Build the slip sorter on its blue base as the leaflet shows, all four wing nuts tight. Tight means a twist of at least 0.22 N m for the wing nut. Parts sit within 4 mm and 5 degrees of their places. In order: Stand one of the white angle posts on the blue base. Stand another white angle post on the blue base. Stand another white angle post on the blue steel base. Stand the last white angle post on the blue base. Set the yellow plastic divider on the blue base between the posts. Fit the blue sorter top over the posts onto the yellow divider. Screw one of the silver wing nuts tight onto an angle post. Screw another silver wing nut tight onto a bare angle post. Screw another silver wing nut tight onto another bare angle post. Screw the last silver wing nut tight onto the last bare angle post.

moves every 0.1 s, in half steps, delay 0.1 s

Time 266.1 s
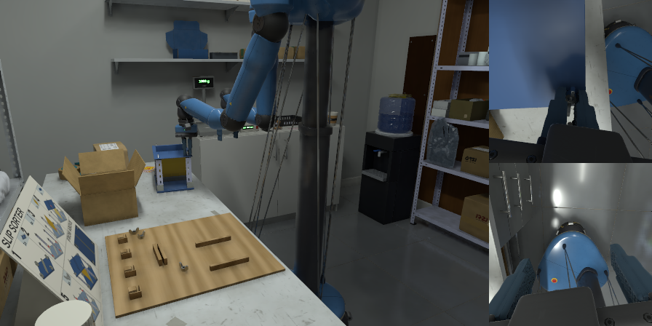C516 R480595704500600500579500561094e526558643 L437597630500600501600500494013e491547572

L498506500500618500500
L500506500500620500500
L500506500500618500500
L500506502500618500500
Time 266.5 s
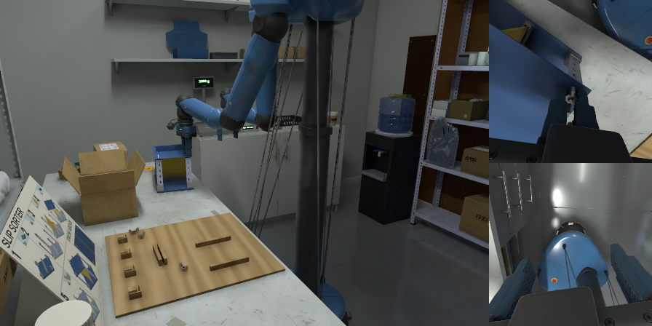C516 R480595704500600500579500561094e526558643 L436597630500600500557500418013e491546572

L500506502500618500500
L500506502500616500500
L500506500500600500500
L502506500500576500530
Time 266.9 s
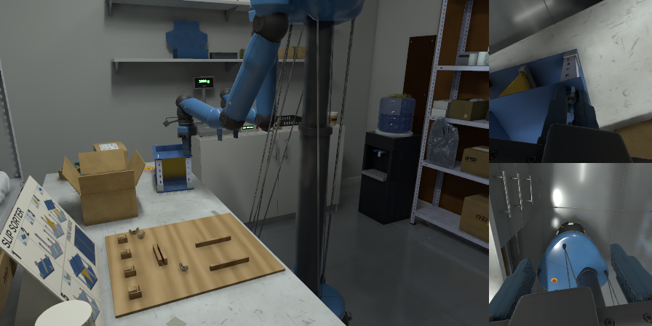C516 R480595704500600500579500561094e526558643 L436597630500600500473500404013e490546572

L502506500500544500500
hold
hold
hold
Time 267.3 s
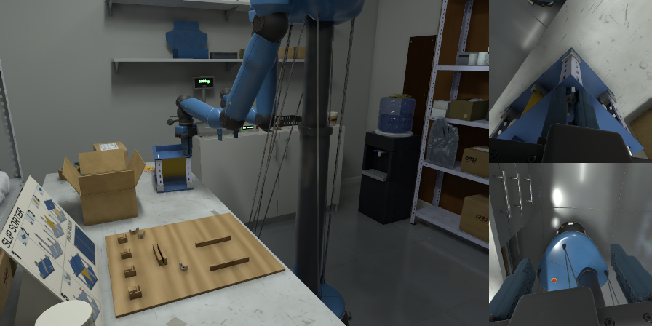C516 R480595704500600500579500561094e526558643 L436597631500600500440500420013e490546573

hold
hold
hold
hold
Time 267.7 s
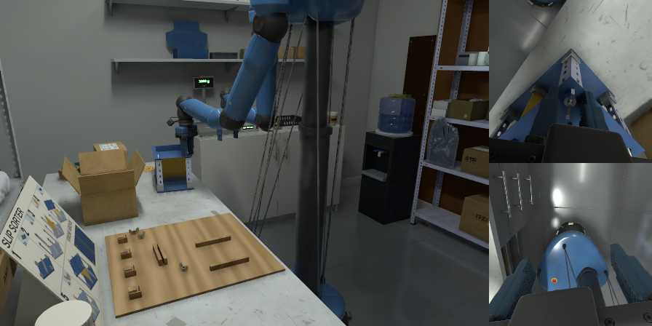C516 R480595704500600500579500561094e526558643 L436598631500600500440500420036e491546572

L500498500
hold
hold
L500500500500470500500
L500500500500436500500
